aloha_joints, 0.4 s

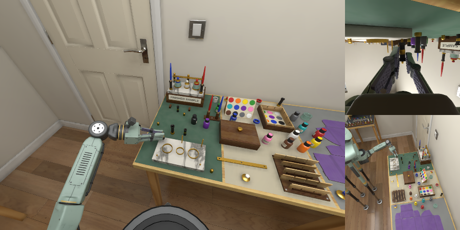R joints -85 55 79 108 52 80 69, 642 5 59, 5 -96 -27, 100 4 2, 13. Torso joints 572. Base. Camera 239 -9 547, 73 -8 -68, -11 -99 0
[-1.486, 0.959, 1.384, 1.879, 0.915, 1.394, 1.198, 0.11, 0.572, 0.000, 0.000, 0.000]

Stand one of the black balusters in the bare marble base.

[-1.490, 0.953, 1.394, 1.875, 0.926, 1.397, 1.207, 0.00, 0.572, 0.000, 0.000, 0.000]
